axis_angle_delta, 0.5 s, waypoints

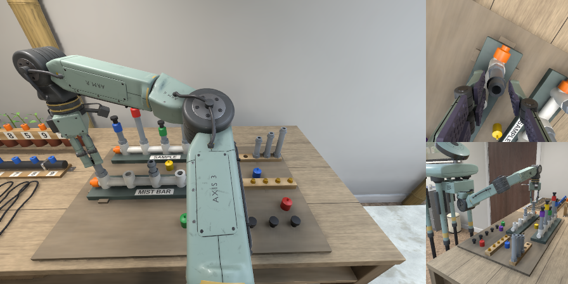R 637 353 158, 0 0 -100, 88 47 0, 31. Base. Head 0 35. Camera 244 0 488, 82 0 -58, 0 -100 0

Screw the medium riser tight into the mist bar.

position: 0.5 -2.0 2.1; rotation: 0.39 0.16 0.91 0.1; gripper: 3.5
base: 0.0 0.0 0.0
head: 0.1 -0.1
